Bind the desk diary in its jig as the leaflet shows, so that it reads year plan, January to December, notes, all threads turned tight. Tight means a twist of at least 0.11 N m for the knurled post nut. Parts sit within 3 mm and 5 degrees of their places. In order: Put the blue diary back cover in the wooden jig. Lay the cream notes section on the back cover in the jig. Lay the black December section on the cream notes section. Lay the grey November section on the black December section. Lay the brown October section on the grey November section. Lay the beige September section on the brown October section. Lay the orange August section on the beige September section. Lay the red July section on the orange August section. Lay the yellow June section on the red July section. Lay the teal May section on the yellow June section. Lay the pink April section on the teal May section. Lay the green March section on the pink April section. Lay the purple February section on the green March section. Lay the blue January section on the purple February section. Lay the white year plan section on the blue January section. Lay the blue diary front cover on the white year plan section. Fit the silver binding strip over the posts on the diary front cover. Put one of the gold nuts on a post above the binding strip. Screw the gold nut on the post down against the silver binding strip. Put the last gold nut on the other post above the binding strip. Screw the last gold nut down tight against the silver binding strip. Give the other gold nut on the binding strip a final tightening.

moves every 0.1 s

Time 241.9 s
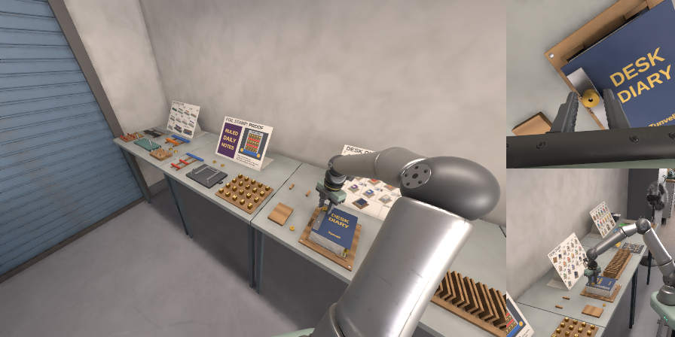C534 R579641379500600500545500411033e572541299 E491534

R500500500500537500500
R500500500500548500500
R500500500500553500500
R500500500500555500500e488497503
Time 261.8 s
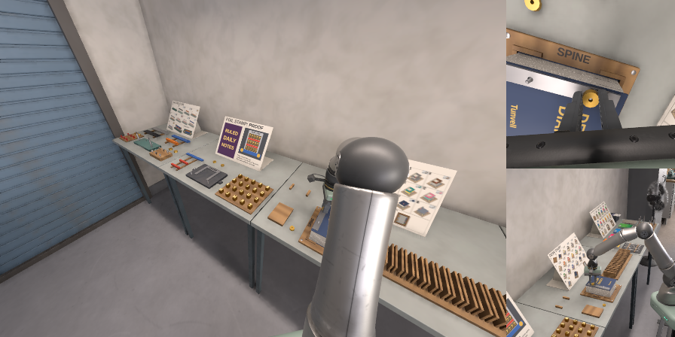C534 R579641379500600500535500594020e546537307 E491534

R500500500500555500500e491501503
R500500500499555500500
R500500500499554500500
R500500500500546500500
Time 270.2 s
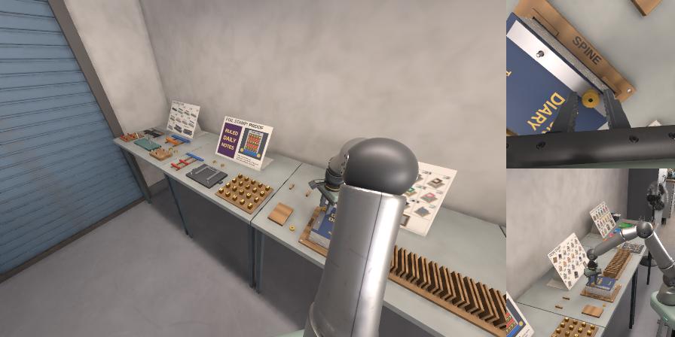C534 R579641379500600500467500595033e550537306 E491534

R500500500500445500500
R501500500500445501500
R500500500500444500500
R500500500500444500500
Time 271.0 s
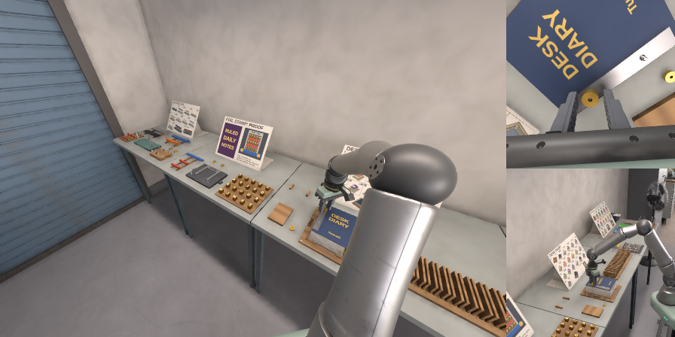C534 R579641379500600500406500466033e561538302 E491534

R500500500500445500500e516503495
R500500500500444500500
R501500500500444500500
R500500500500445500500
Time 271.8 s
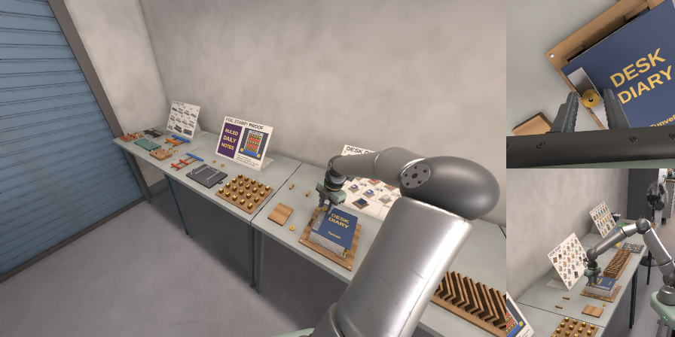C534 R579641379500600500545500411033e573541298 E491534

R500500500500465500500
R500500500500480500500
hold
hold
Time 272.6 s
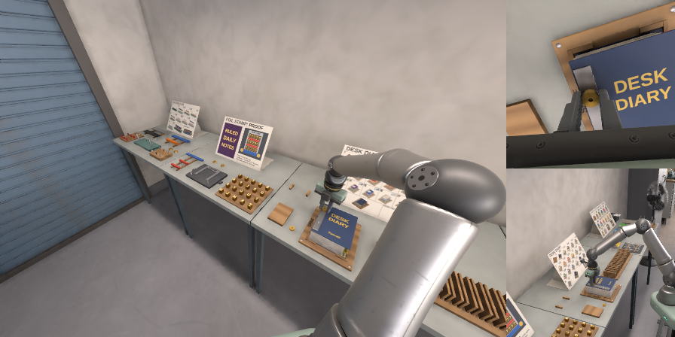C534 R579641379500600500568500427021e574542298 E491534

R500500500500551500500
R500500500500554500500
R500500500500555500500
R500500500500555500500
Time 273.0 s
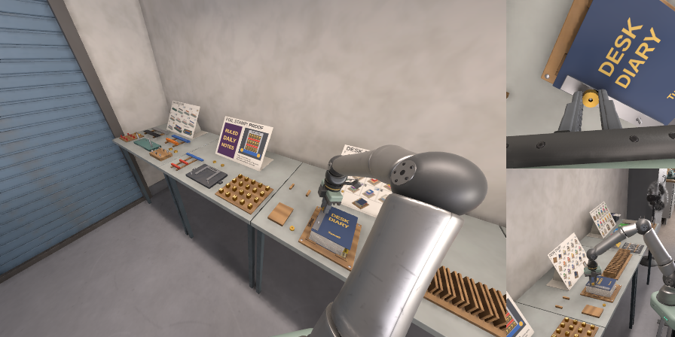C534 R579641379500600500497500400020e568539300 E491534

R500500500500555500500
R500500500500555500500
R500500500500555500500
R500500500499555500500
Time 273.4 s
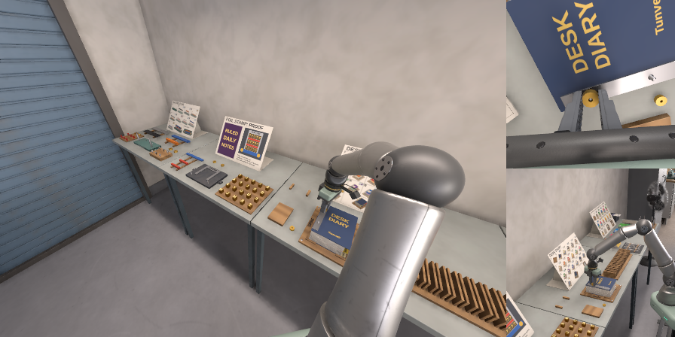C534 R579641379500600500417500444020e561538302 E491534

R500500500499555500500e490499504
R500500500500555500500
R500500500500555500500
R500500500500555500500
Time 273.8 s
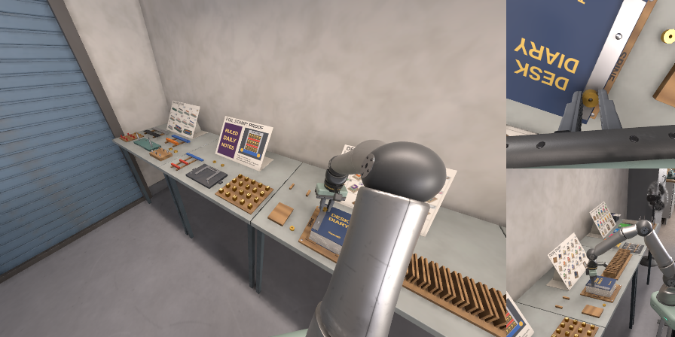C534 R579641379500600500401500514020e556537304 E491534

R500500500500555500500
R500500500500555500500
R500500500500555500500
R500500500500556500500
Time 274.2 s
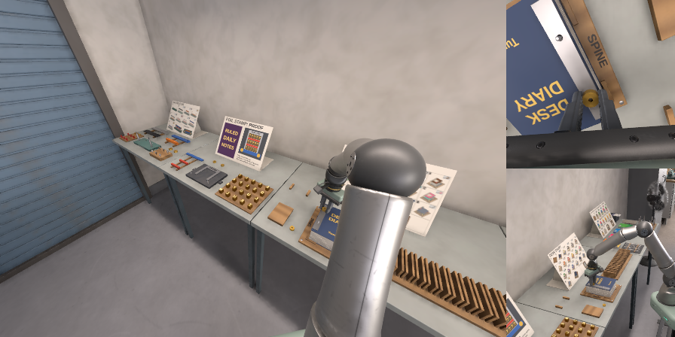C534 R579641379500600500445500583020e551537306 E491534

R500500500500556500500e492500503
R500500500500555500500
R500500500500555500500
R500500500500555500500
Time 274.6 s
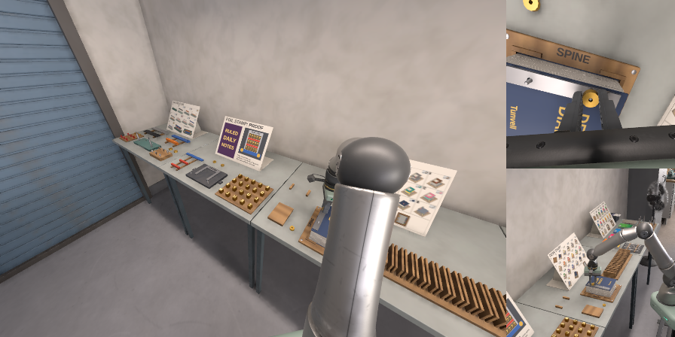C534 R579641379500600500526500597020e547537307 E491534

R500500500500555500500
R500500500500555500500
R500500500500554500500
R500500500500546500500
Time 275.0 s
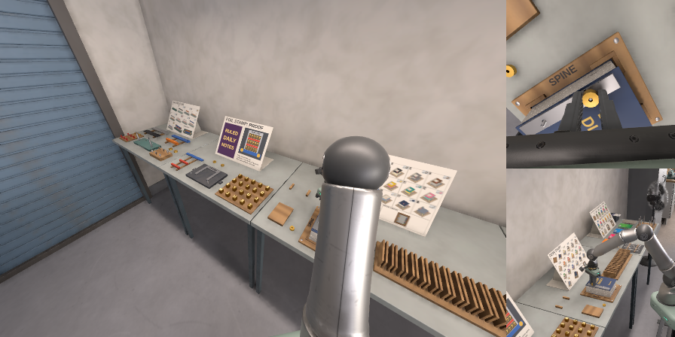C534 R579642379500600500593500536020e541538310 E491534

R500500500500535500500
R500500500500521500500
R500500500500510500500
hold
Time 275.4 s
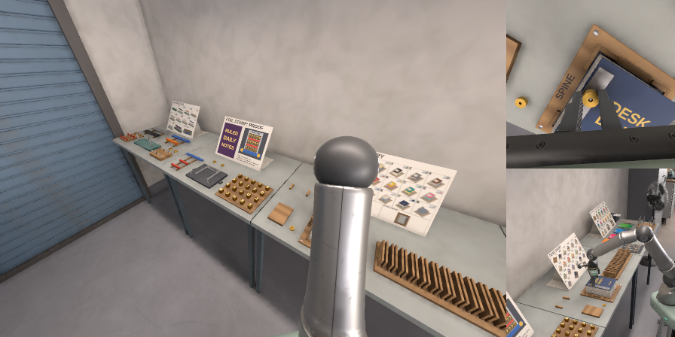C534 R579642379500600500600500501020e539538311 E491534

hold
R500499500500485500513
R500500500500468500500
R500500500500456500500
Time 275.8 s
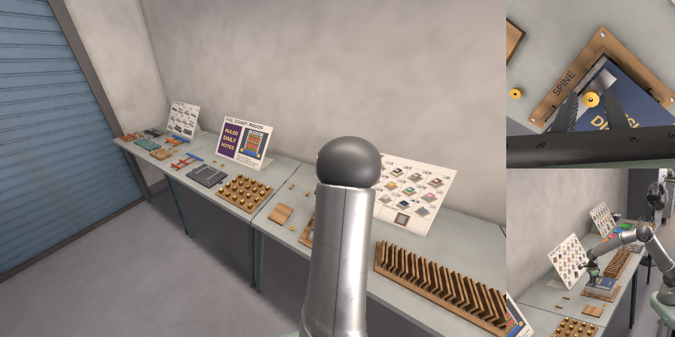C534 R579641379500600500597500523033e540538310 E491534

R500500500500448500500e514498494
R500499500500445500500
R500500500500445500500
R499500500499445500500
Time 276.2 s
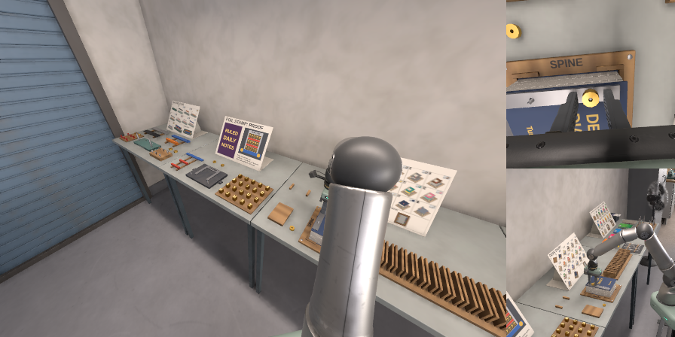C534 R579641379500600500559499581033e546537308 E491534

R500500500499444500500
R501500500500444501500
R500500500500445501500
R500500500500445500500
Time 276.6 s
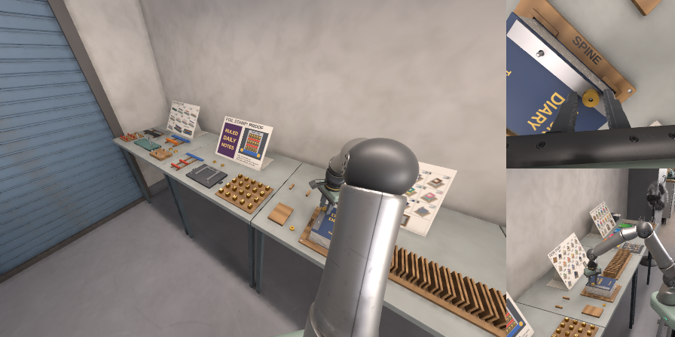C534 R579641379500600500468500595033e550537306 E491534

R500500500500444500500
R500500500500444500500e514500495
R500500500500445500500
R500500500500445500500
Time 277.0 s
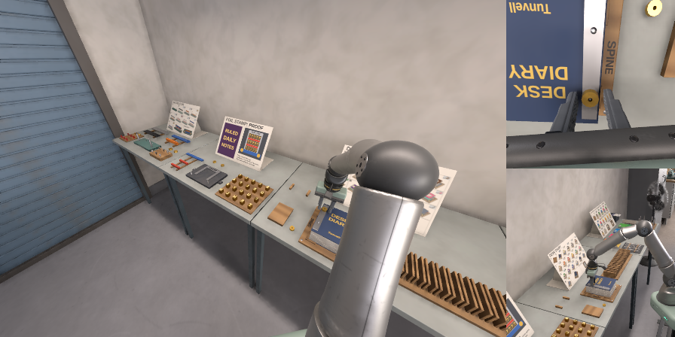C534 R579641379500600500408500538033e556537304 E491534

R500501500500444500500
R500500500500444500500
R500500500500445500500
R500500500500445500500
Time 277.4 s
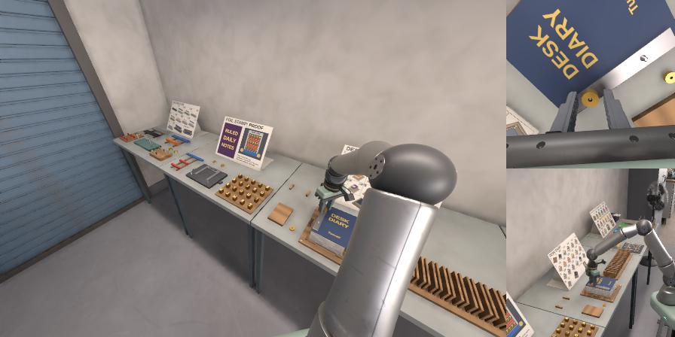C534 R579642379500600500410500456033e561538302 E491534

R500500500500445500500e515504495
R500500500500444500500
R501500500500444500500
R500500500500445500500
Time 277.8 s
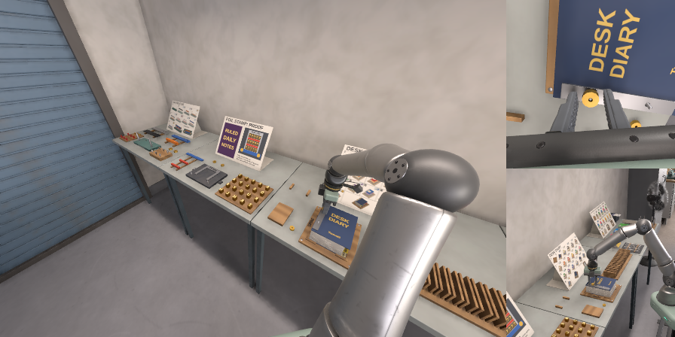C534 R579641379500600500465500407033e567539300 E491534

R500500500500445500500
R500500500500444500500
R500500500500446500500
R500500500500454500500e517506496
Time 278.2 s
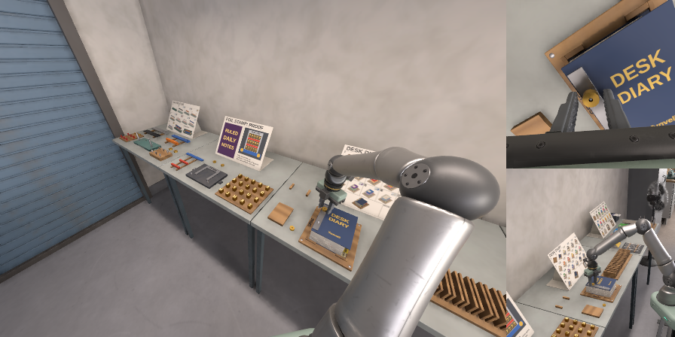C534 R579641379500600500555500417033e573541298 E491534

R500501500500465500500
R500500500500481500500
R500500500500494500500
R500500500
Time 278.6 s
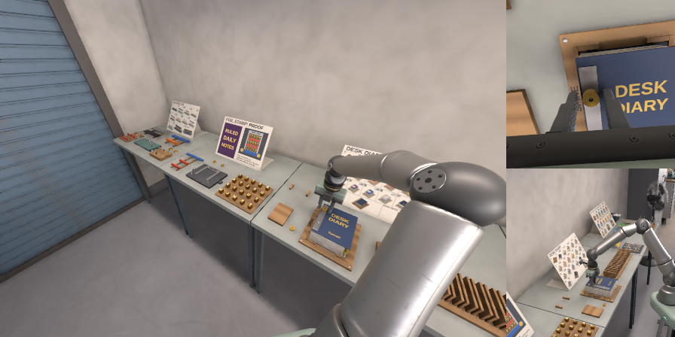C534 R579641379500600500580500439033e577543297 E491534

hold
R500500500500503500479
R500500500500515500500
R500500500500530500500
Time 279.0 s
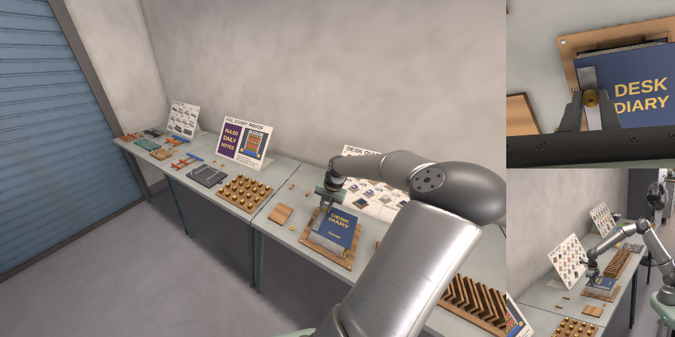C534 R579642379500600500573500432020e576543298 E491534

R500500500500543500500
R500500500500552500500
R500500500500555500500
R500500500500555500500
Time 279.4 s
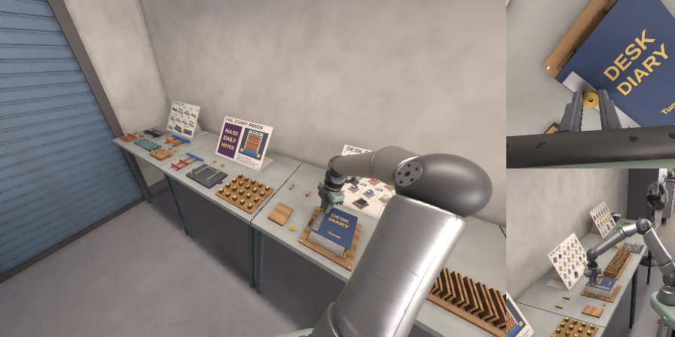C534 R579642379500600500518500402020e570540300 E491534

R500500500500555500500
R500500500500555500500
R500500500500555500500
R500500500500555500500
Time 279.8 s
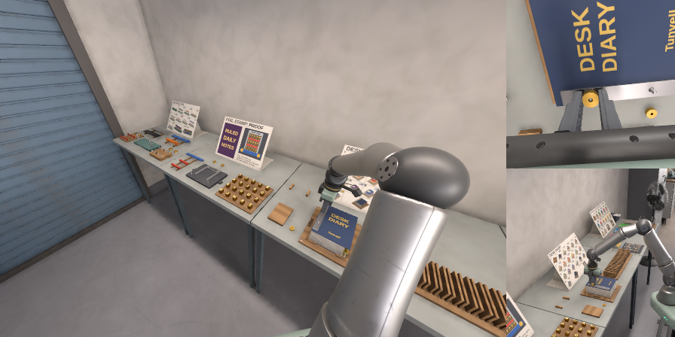C534 R579642379500600500439500421020e563538301 E491534

R500500500500555500500
R500500500500556500500e490499503
R500500500499556500500
R500500500499555500500
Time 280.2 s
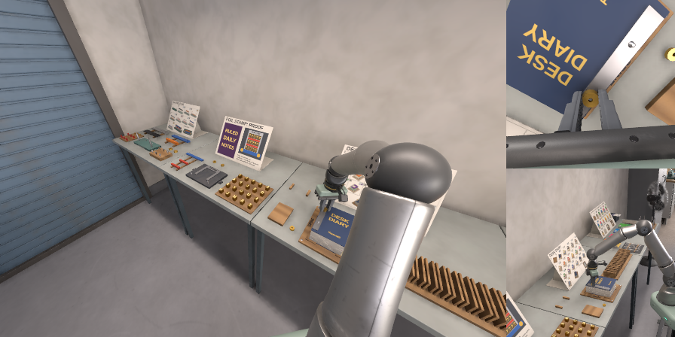C534 R579641379500600500400500504020e558537303 E491534

R500500500500555500500
R500500500500555500500
R500500500500555500500
R500500500500556500500
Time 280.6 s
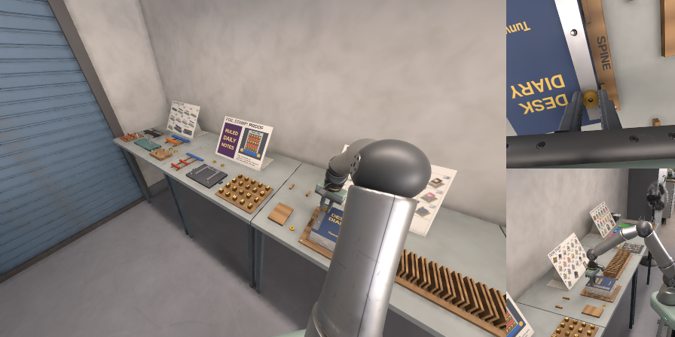C534 R579641379500600500436500577020e553537305 E491534

R500500500500555500500
R500500500500555500500
R500500500500555500500e491500504
R500500500500556500500
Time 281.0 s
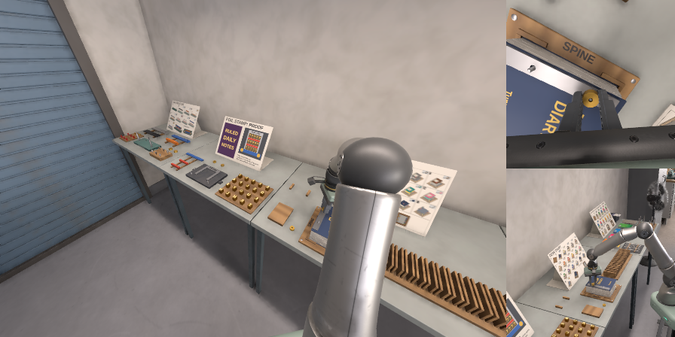C534 R579642379500600500515500599020e548537307 E491534

R500500500500556500500
R500500500499555500500
R500500500499555500500
R500500500500554500500
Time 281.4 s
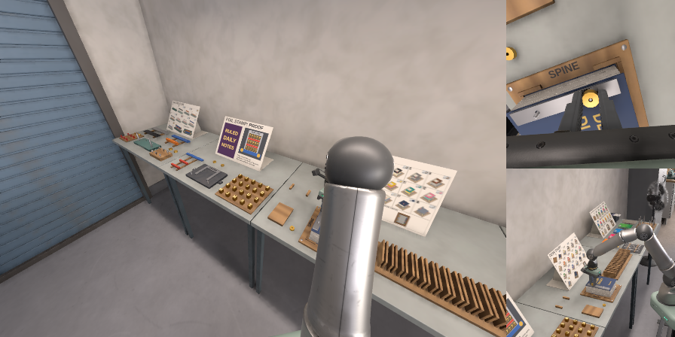C534 R579642379500600500578500563020e543538309 E491534

R500500500500546500500
R500500500500536499500e495501502
R500500500500522499500
R500500500500510500500
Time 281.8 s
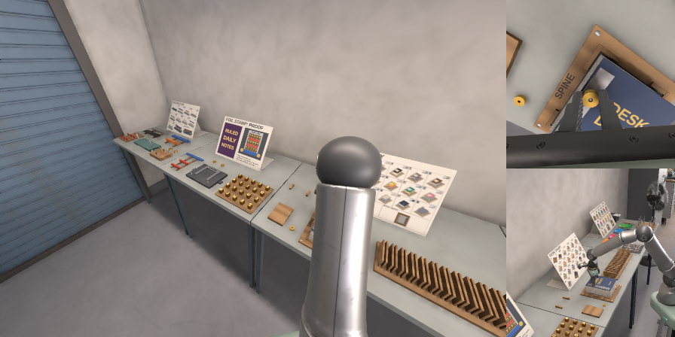C534 R579642379500600500600500503020e540538310 E491534

hold
hold
R500500500500485500513
R500500500500469500500
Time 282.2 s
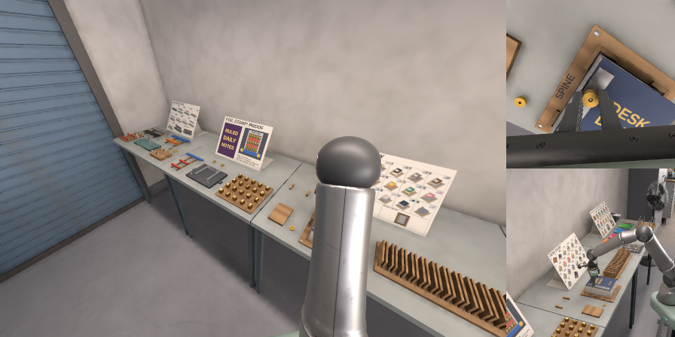C534 R579642379500600500600500503020e540538310 E491534

R500500500500457500500
R500500500500449500500
R500500500500446500500
R500500500500445500500
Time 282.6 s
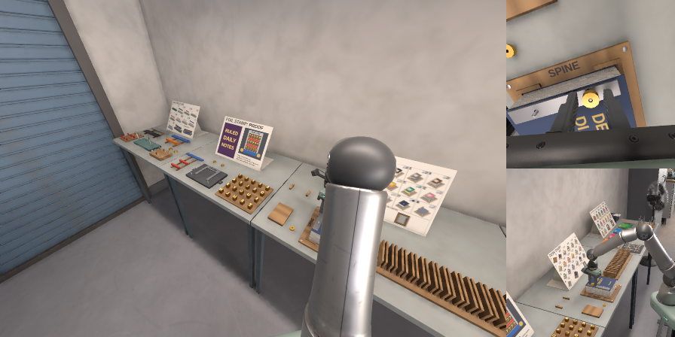C534 R579642379500600500568500573033e544537309 E491534

R500500500500445500500
R500500499500445500500
R500500499500445500500
R500500500499446500500
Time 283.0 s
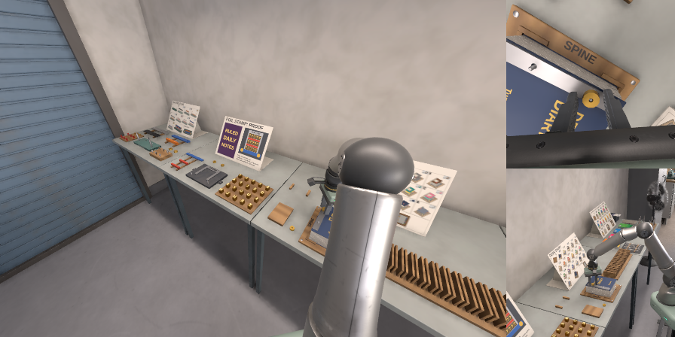C534 R579642379500600500490500600033e549537306 E491534

R500500500499446500500
R500500500500445500500
R500500500500445500500e515500495
R500500500500446500500
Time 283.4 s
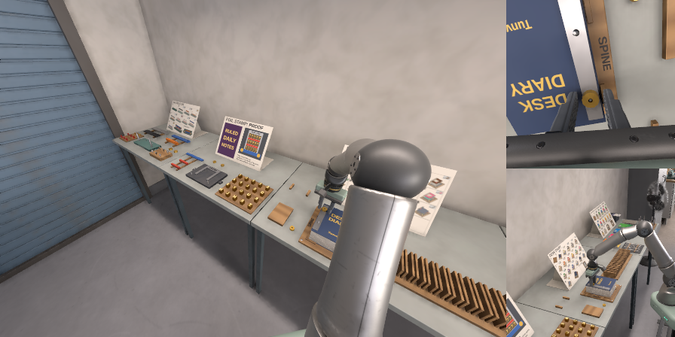C534 R579642379501600500420500559033e554537305 E491534

R501500500500446501500
R499500500500445500500
R500500500500445500500
R500500500500446500500
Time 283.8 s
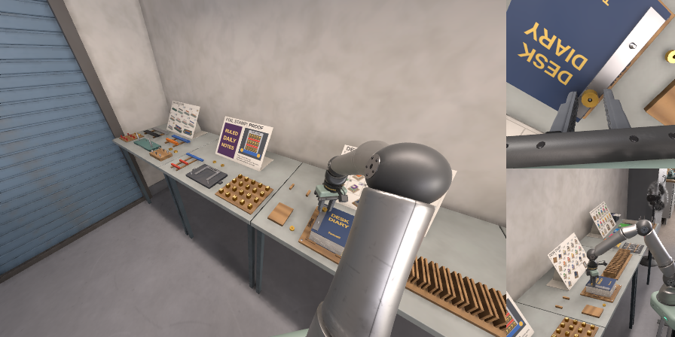C534 R579642379500600500402500480033e559538303 E491534

R501500500500446500500
R500500500500445500500
R500500500500445500500
R500500500500447500500
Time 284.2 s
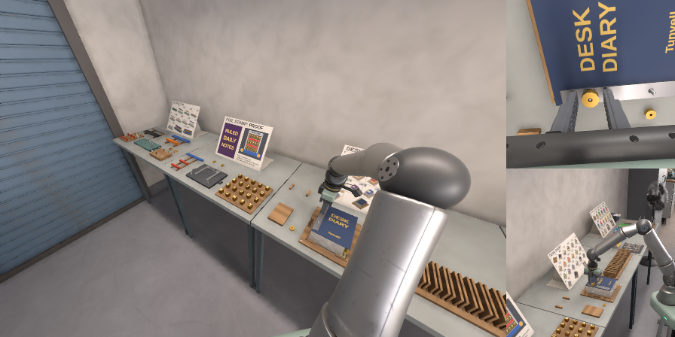C534 R579642379500600500449500414033e565539301 E491534

R500500500500455500500e514504496
R500500500500466500500
R500500500500481500500
hold
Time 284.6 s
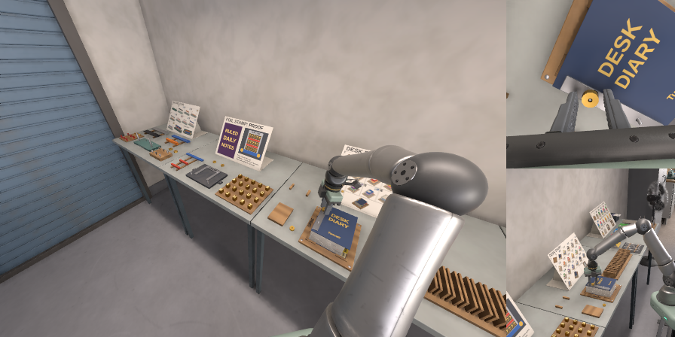C534 R579642379500600500499500400033e569540300 E491534

R500500500500499500500
hold
hold
R500500500500501500479
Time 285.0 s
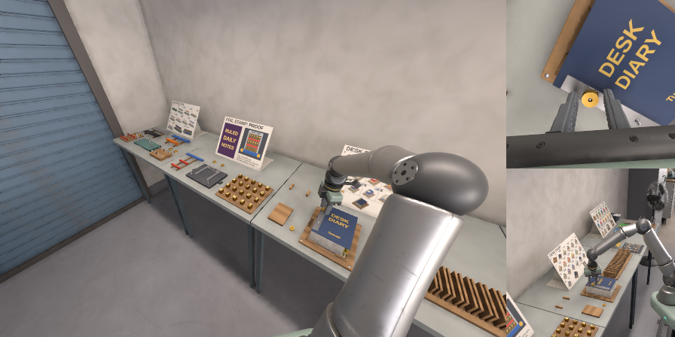C534 R579642379500600500499500400032e569540300 E491534

hold
R499500500500500500500
hold
R500500500500502500500
R500500500500515500500
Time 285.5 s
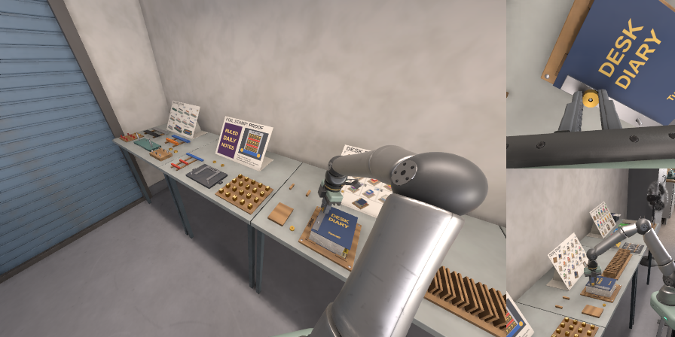C534 R579642379500600500495500400020e569540300 E491534

R500500500500530500500
R500500500500542500500
R500500500500550500500
R500500500500553500500
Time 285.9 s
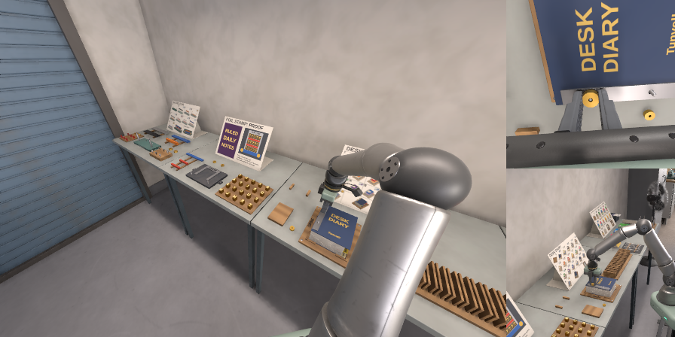C534 R579642379500600500434500425020e564539301 E491534

R500500500500554500500
R500500500500554500500
R500500500500554500500
R500500500500554500500
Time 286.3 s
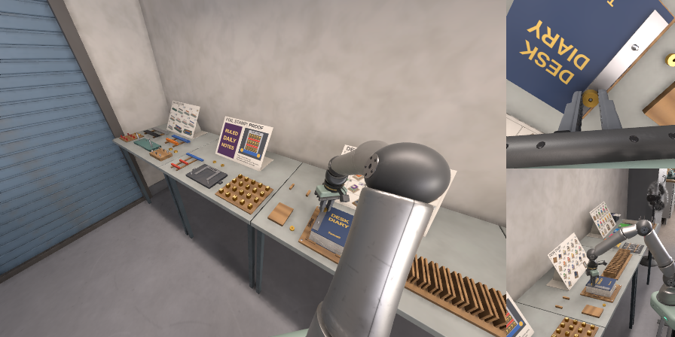C534 R579642379500600500401500487020e558538303 E491534

R500500500500554500500e491500503
R500500500500553500500
R500500500500553500500
R500500500500546500500
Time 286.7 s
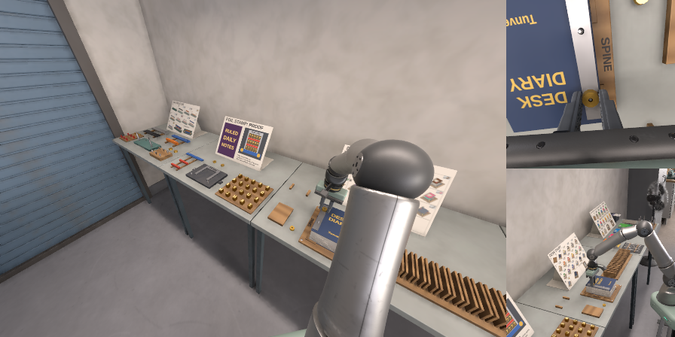C534 R579642379500600500428500569021e554537305 E491534

R500500500500536500500
R500500500500524500500
R500500500500515500500
R500500500500509500500
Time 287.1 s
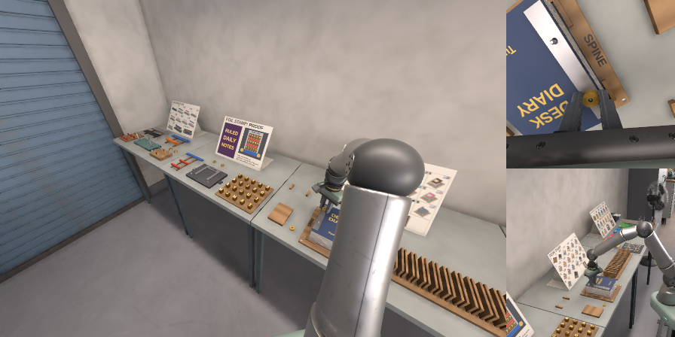C534 R579642379500600500452500588021e551537306 E491534

R500500500500505500500
hold
hold
R500500500500513500500
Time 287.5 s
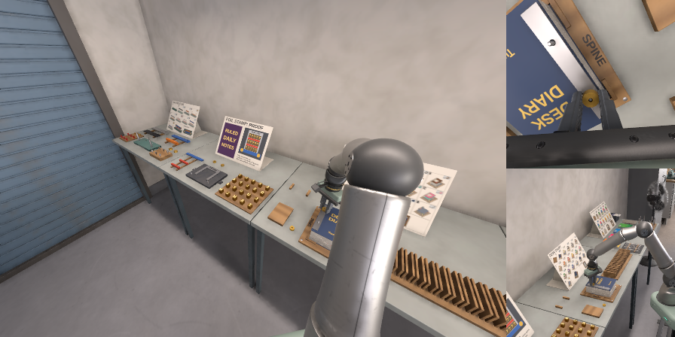C534 R579642379500600500456500590021e551537306 E491534

R500500500500525500500
R500500500500528500500
R500500500500526500500
R500500500500516500500
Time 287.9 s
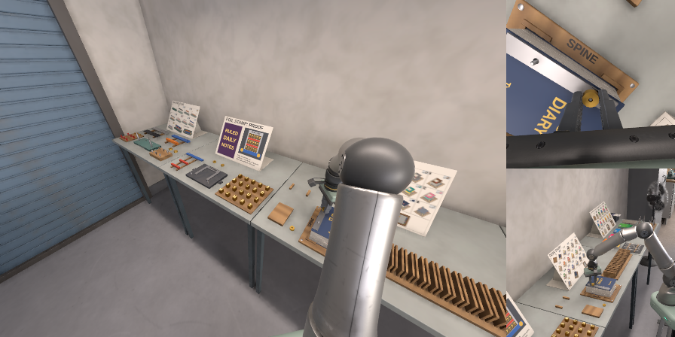C534 R579642379500600500496500600021e549537307 E491534

hold
hold
R500500500500499500515
hold
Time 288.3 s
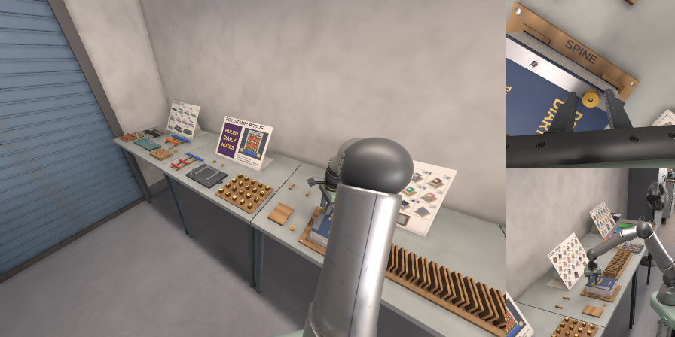C534 R579642379500600500497500600036e548537307 E491534

hold
hold
R500499500500500500505
R499490500
R497481499500497500500
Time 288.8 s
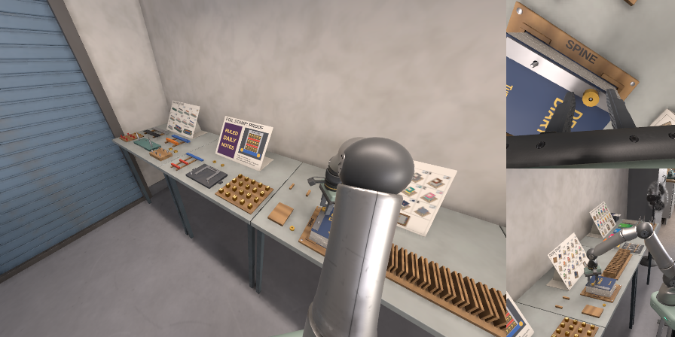C534 R579640379500600500497500600040e548537306 E491534

R488482496500485500500
R478488493500473500500
R470494491500463500500
R467499490500456500500
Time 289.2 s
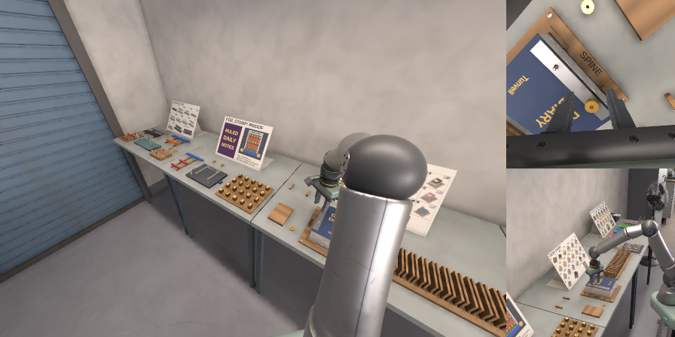C534 R572634376500600500468500595040e545533300 E491534

R467502490500453500500
R468504490499452500500
R469510490499453500500e500497493
R470515491500453500500
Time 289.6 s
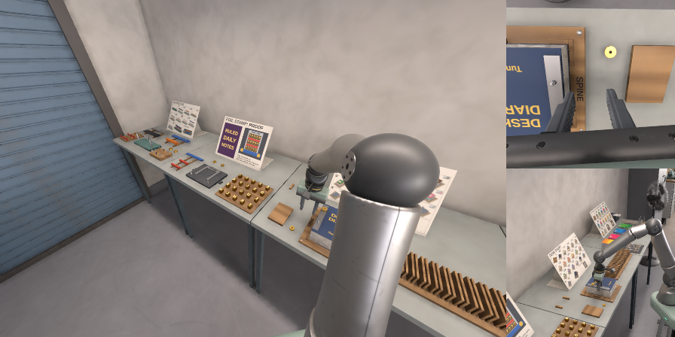C534 R558636372501600500413500550040e544531295 E491534

R473520492500455501500
R475524493500460501500
R483521495500475500500
R490513496500489500500
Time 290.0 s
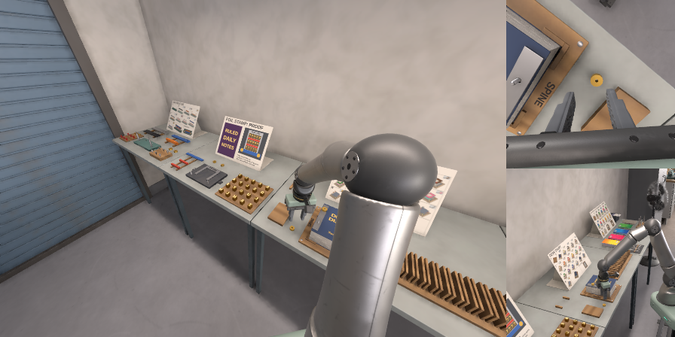C534 R546646369500600500401500487040e544531297 E491534

R494508498500496500500
R496505499
R498503499500499500500
R499502500
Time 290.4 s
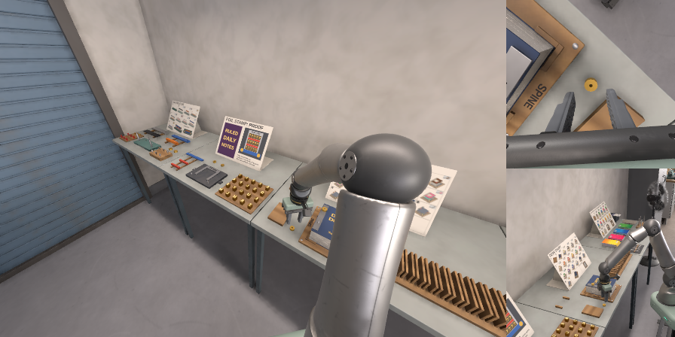C534 R544648368500600500401500483040e544532298 E491534

hold
hold
hold
R500510500
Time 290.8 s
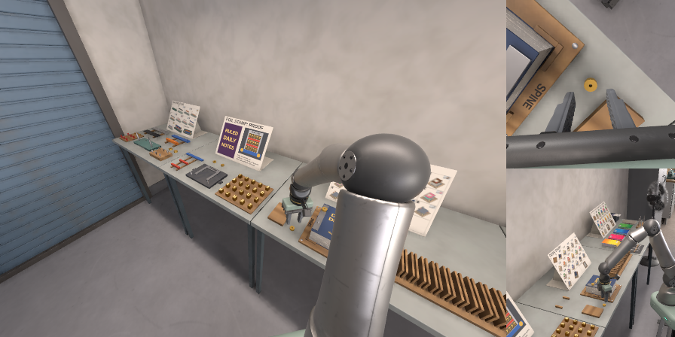C534 R544649368500600500402500483040e544532298 E491534

R500521500
R500523501
R501519500
R501515500
